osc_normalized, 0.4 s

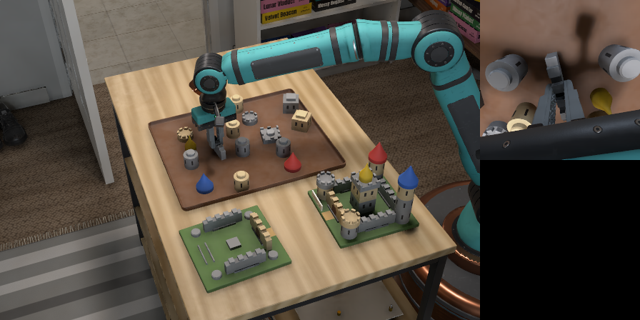R 833 -249 40, 0 0 -100, 98 18 0, 13. Camera 1100 1084 1165, -18 -73 -66, -96 27 -4

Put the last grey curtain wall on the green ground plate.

[0.115, 0.337, 0.284, -0.009, 0.009, -0.014, 0.99]
